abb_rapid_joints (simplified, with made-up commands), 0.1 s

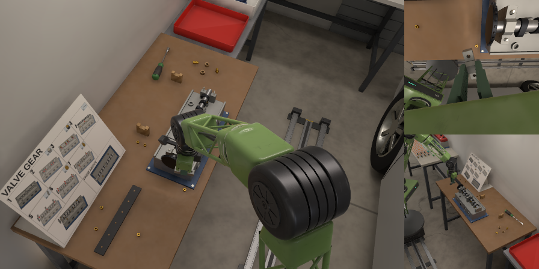R joints -1 21 113 0 46 -56, 709 17 181, 0 0 -100, 84 -54 0, 17. Torso joints 548. Base. Camera 194 300 1205, 50 -31 -81, -40 -91 11
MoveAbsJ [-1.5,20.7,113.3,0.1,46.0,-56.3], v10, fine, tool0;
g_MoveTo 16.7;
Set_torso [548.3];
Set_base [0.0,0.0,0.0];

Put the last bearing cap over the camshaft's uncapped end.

MoveAbsJ [1.0,22.6,107.7,0.1,49.8,-57.3], v300, fine, tool0;
g_MoveTo 7.8;
Set_base [-0.1,0.0,0.0];
